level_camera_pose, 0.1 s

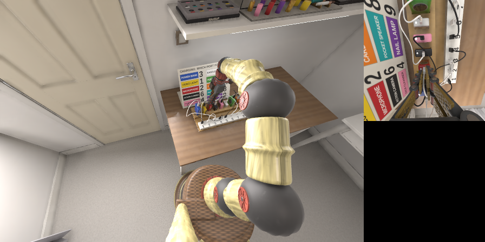R 206 674 564, -9 100 -3, 26 0 -97, 6. Base. Camera 812, 0 86 51, 100 0 0
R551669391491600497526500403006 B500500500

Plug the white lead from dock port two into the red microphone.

R551669391491600497526500403027
